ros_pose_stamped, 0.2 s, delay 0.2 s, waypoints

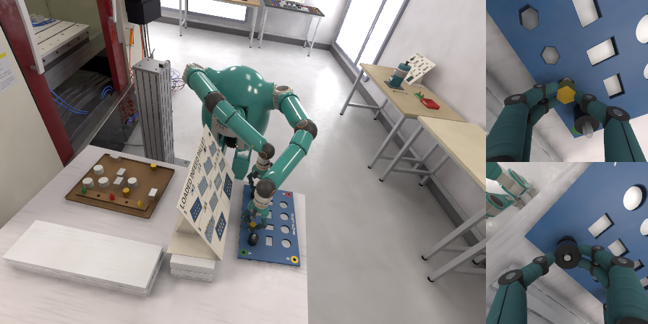R 409 218 81, 1 1 -100, 53 85 1, 33, tips 0 -25 145, 12 25 146, -12 24 146. L 595 241 59, 0 -1 -100, 38 93 -1, 19, tips 0 18 145, 12 -20 146, -12 -17 146. Base. Camera 1236 186 969, -74 -5 -67, -20 97 15
right_pose: {position: {x: 0.4089, y: 0.2180, z: 0.0807}, orientation: {x: 0.276, y: 0.961, z: 0.006, w: 0.006}}
right_gripper: {position: 0.0325}
right_thumb: {thumb_x: 0.0000, thumb_y: -0.0254, thumb_z: 0.1451}
right_index: {index_x: 0.0115, index_y: 0.0245, index_z: 0.1464}
right_middle: {middle_x: -0.0115, middle_y: 0.0240, middle_z: 0.1461}
left_pose: {position: {x: 0.5948, y: 0.2410, z: 0.0594}, orientation: {x: 0.192, y: 0.981, z: -0.007, w: 0.003}}
left_gripper: {position: 0.0193}
left_thumb: {thumb_x: 0.0000, thumb_y: 0.0183, thumb_z: 0.1450}
left_index: {index_x: 0.0115, index_y: -0.0196, index_z: 0.1465}
left_middle: {middle_x: -0.0115, middle_y: -0.0166, middle_z: 0.1463}
base: {forward: 0.0000, left: 0.0000, turn_left: 0.000}

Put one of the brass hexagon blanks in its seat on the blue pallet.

right_pose: {position: {x: 0.4090, y: 0.2179, z: 0.0608}, orientation: {x: 0.276, y: 0.961, z: 0.001, w: 0.006}}
right_gripper: {position: 0.0176}
right_thumb: {thumb_x: 0.0000, thumb_y: -0.0094, thumb_z: 0.1400}
right_index: {index_x: 0.0115, index_y: 0.0122, index_z: 0.1430}
right_middle: {middle_x: -0.0115, middle_y: 0.0112, middle_z: 0.1422}
left_pose: {position: {x: 0.5948, y: 0.2405, z: 0.0521}, orientation: {x: 0.164, y: 0.986, z: -0.010, w: -0.001}}
left_gripper: {position: 0.0054}
left_thumb: {thumb_x: 0.0000, thumb_y: 0.0056, thumb_z: 0.1399}
left_index: {index_x: 0.0115, index_y: -0.0067, index_z: 0.1424}
left_middle: {middle_x: -0.0115, middle_y: -0.0077, middle_z: 0.1432}
base: {forward: 0.0005, left: -0.0007, turn_left: 0.000}
